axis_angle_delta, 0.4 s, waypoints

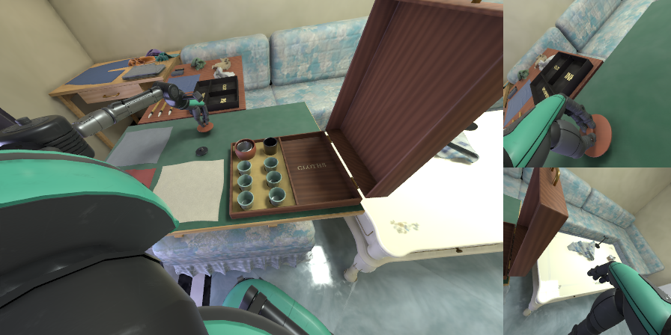R 438 -235 1114, 0 0 -100, 100 0 0, 96, tips 15 -12 123, 21 106 124, 4 106 125, -13 107 122, -28 104 102. L 534 628 812, -1 0 -100, -95 -31 0, 5, tips 15 -36 124, 23 -55 125, 6 -58 125, -10 -42 56, -22 -42 51. Base. Head 35 40. Camera 155 49 1226, 49 44 -75, 56 -82 -11

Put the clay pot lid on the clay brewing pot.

right position: 0.0 0.0 0.0; rotation: 0.04 -1.00 0.05 0.1
left position: 0.0 0.0 1.8; gripper: 0.0; thumb: 0.2 -1.5 -0.5; index: -0.1 0.7 -0.3; middle: 0.0 0.7 -0.4; ring: 0.0 0.0 0.0; little: 0.0 0.0 0.0
base: 0.0 0.0 0.0
head: 0.1 -0.1
